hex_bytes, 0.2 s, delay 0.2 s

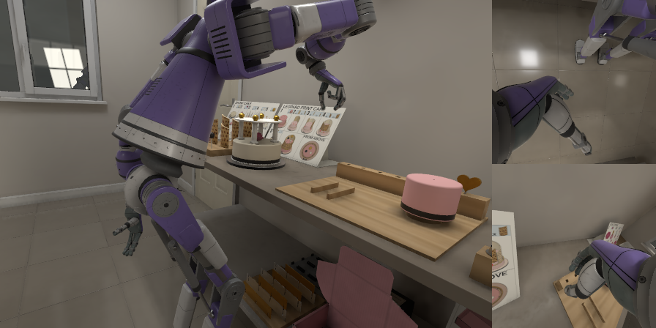R 329 10 1054, 0 100 0, 94 0 -34, 30, tips 15 24 125, 23 69 125, 6 70 126, -10 40 66. L -428 545 883, -22 40 -89, -25 -91 -35, 96, tips 15 12 123, 21 -106 124, 4 -106 125, -13 -107 122. Base. Camera 1079, 1 24 97, 100 -6 0

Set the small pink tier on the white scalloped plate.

5739C57FF7FE80A724AFD800800800800800800800800800800800800800800800800800800000800800800800800800800800800800800800800800800
